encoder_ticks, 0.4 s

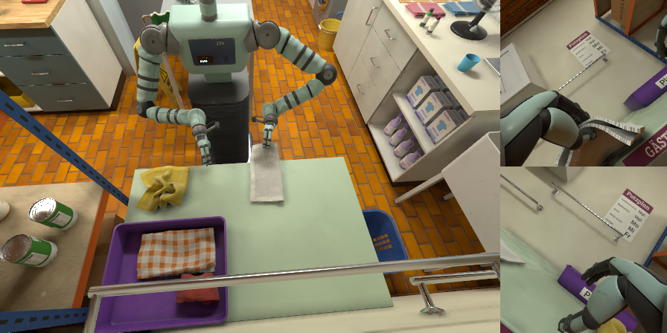R joints 32 28 -51 116 -14 -73 97, 513 -41 907, 68 21 -71, 72 0 69, 63, tips 12 1 105, 18 77 105, 3 77 105. L joints 43 68 -86 126 -35 -91 152, 452 201 902, 83 -20 -51, -52 0 -85, 2, tips 14 -32 104, 19 -47 105, 3 -47 104. Torso joints 241. Base. Camera 1023 79 1716, -50 5 -86, 8 100 1
2409,2367,1470,3364,1886,1217,3157,63,12,1,105,18,77,105,3,77,105,2535,2817,1066,3486,1648,1017,3774,2,14,-32,104,19,-47,105,3,-47,104,241,0,0,2048

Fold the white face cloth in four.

2409,2367,1471,3364,1887,1217,3156,63,12,2,105,18,77,105,3,78,105,2579,2878,1093,3577,1789,1073,3698,0,17,-58,91,16,-29,97,4,-39,101,241,0,0,2048
